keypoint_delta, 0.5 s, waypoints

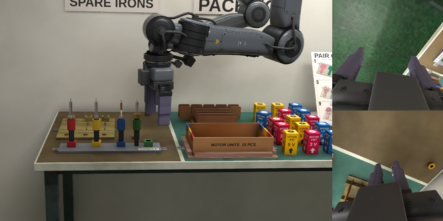R -22 428 1661, 0 100 0, -68 0 74, 24. L -14 322 1113, 0 100 0, -33 0 94, 94. Base. Camera 528, 1 27 96, 100 -3 0

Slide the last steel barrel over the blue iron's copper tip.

R528532538510500511491500486 L500500500
